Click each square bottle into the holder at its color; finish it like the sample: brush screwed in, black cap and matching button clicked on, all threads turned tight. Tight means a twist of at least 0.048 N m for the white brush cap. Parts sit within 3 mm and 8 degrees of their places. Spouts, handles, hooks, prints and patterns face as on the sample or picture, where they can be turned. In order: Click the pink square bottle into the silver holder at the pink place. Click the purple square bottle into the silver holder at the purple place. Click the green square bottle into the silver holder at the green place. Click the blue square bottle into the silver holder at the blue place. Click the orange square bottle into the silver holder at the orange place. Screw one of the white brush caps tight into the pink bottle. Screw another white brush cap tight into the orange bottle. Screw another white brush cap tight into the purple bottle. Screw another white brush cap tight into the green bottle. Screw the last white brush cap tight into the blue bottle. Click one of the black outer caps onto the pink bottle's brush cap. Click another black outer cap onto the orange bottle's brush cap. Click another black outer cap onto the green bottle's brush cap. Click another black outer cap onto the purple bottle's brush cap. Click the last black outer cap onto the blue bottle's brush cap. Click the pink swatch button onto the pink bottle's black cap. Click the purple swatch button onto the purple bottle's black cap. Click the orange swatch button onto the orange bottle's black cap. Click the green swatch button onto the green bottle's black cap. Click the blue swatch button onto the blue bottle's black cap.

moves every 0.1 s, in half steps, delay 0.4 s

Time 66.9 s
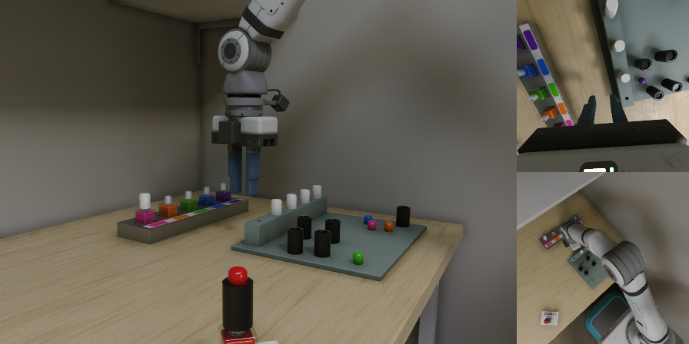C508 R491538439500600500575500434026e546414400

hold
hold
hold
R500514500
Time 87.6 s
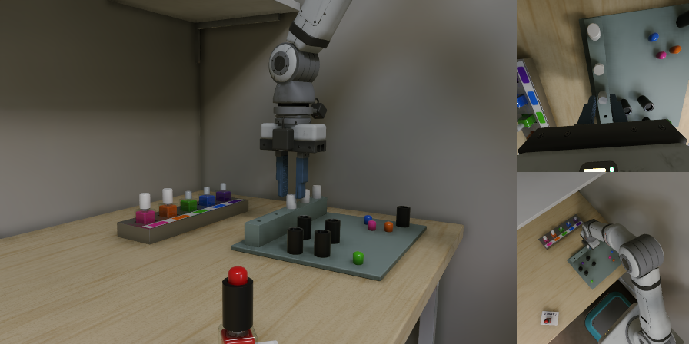C508 R512542450500600499583499445026e555412408

R500500500501500499474
hold
hold
hold
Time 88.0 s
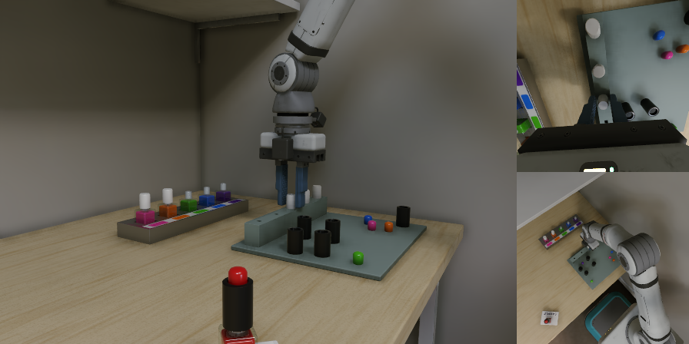C508 R512545450500600499583499445026e554414409

hold
hold
hold
hold
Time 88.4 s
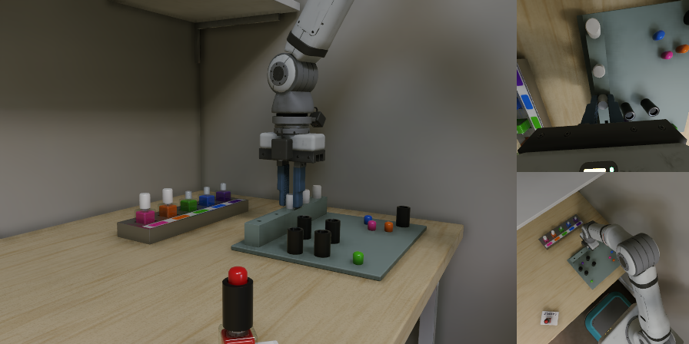C508 R512545450501600500583499445017e553414409

R500482500
R500462500
R500448500
R496444504500496500500
R478458526500486500500
R459476546500474500500
R447492560500464500500
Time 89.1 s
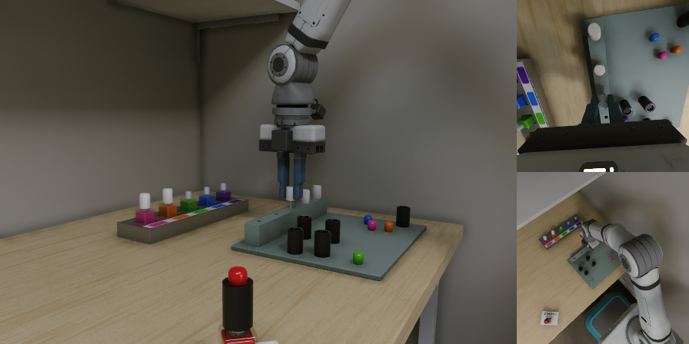C508 R512540450501600500583499445017e555412408

R442496564500460500500
R444496565499460501500
R442496567499462501500
R441496565501462501500
